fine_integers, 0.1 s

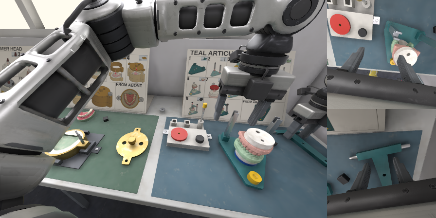R 574 -291 20, 0 0 -100, 44 -90 0, 50. L 403 -41 143, 0 0 -100, 16 -99 0, 73. Base. Camera 120 36 328, 75 33 -57, 40 -91 0
57378,-29086,2044,30596,7025,17,4982,40342,-4060,14335,31309,2558,72,7325,0,0,0

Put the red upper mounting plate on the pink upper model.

57379,-29087,1444,30596,7034,2,982,40187,1996,12335,30965,5138,-57,7625,3,1,1
